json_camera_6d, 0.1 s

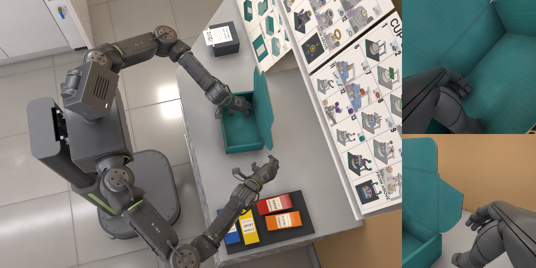R 227 100 1458, 2 -35 94, 92 -37 -15, 49, tips 13 9 104, 18 70 105, 3 70 105, -11 70 102, -23 72 91. L 157 -81 1650, 1 35 94, -100 -1 1, 47, tips 12 -10 105, 18 -70 105, 3 -69 104, -11 -73 102, -23 -75 92. Base. Camera 1534, -1 -35 -94
{"right": {"position": [0.227, 0.100, 1.458], "rotation": [-0.398, -0.862, -0.315, 0.917, -0.368, -0.152], "gripper": 0.049, "thumb": [0.013, 0.009, 0.104], "index": [0.018, 0.070, 0.105], "middle": [0.003, 0.070, 0.105], "ring": [-0.011, 0.070, 0.102], "little": [-0.023, 0.072, 0.091]}, "left": {"position": [0.157, -0.081, 1.650], "rotation": [-0.014, 0.937, -0.349, -1.000, -0.009, 0.015], "gripper": 0.047, "thumb": [0.012, -0.010, 0.105], "index": [0.018, -0.070, 0.105], "middle": [0.003, -0.069, 0.104], "ring": [-0.011, -0.073, 0.102], "little": [-0.023, -0.075, 0.092]}, "base": [0.000, 0.000, 0.000]}

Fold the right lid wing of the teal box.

{"right": {"position": [0.257, 0.081, 1.475], "rotation": [-0.398, -0.865, -0.305, 0.917, -0.370, -0.148], "gripper": 0.049, "thumb": [0.013, 0.008, 0.104], "index": [0.018, 0.069, 0.105], "middle": [0.003, 0.070, 0.105], "ring": [-0.011, 0.070, 0.102], "little": [-0.023, 0.072, 0.092]}, "left": {"position": [0.159, -0.079, 1.658], "rotation": [-0.014, 0.937, -0.348, -1.000, -0.010, 0.014], "gripper": 0.030, "thumb": [0.013, -0.019, 0.104], "index": [0.018, -0.066, 0.105], "middle": [0.003, -0.069, 0.105], "ring": [-0.011, -0.074, 0.102], "little": [-0.023, -0.074, 0.092]}, "base": [0.000, 0.000, 0.000]}
